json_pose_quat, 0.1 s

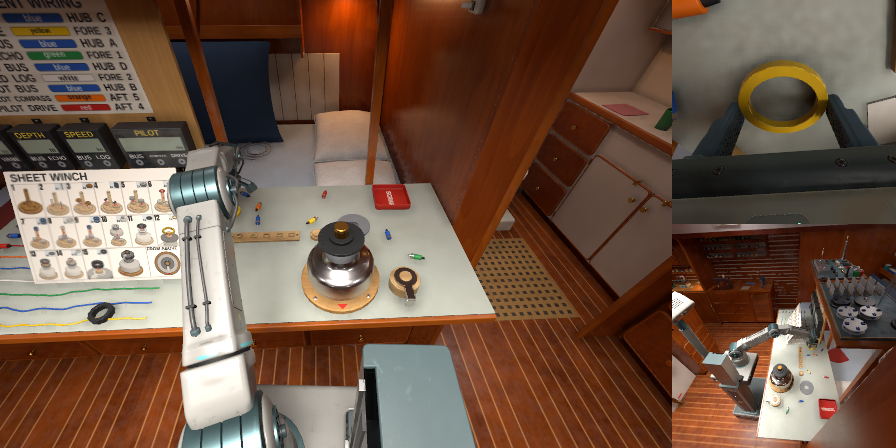R 314 -670 25, 26 -6 -96, 20 98 -1, 78. Base. Head -89 43. Camera -74 66 653, 2 -73 -68, -100 -2 0
{"arm": {"position": [0.314, -0.670, 0.025], "rotation": [0.132, 0.101, 0.986, -0.016], "gripper": 0.078}, "base": [0.000, 0.000, 0.000], "head": [-1.550, 0.752]}

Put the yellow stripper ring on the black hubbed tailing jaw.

{"arm": {"position": [0.293, -0.656, 0.058], "gripper": 0.068}}
